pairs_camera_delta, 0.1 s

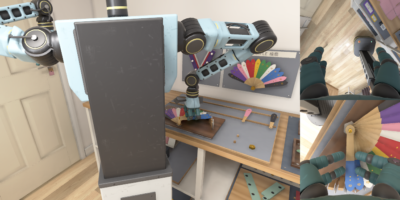R 212 102 976, 5 92 40, -7 -39 92, 18, tips 19 -17 109, 19 17 109, -19 19 109, -19 -18 109. L -440 -181 874, 5 92 39, 99 -11 13, 112, tips 19 66 131, 19 -66 131, -19 -66 131, -19 66 131. Base. Camera 1322, -5 -92 -40

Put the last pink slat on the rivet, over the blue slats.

R: position x=+0 y=+0 z=+0 grip=+3 thumb thumb_x=+0 thumb_y=-2 thumb_z=+0 index index_x=+0 index_y=+1 index_z=+0 middle middle_x=+0 middle_y=+0 middle_z=+0 ring ring_x=+0 ring_y=+0 ring_z=+0 | L: position x=+0 y=+0 z=+0 | base forward=+0 left=+0 turn_left=+0.0
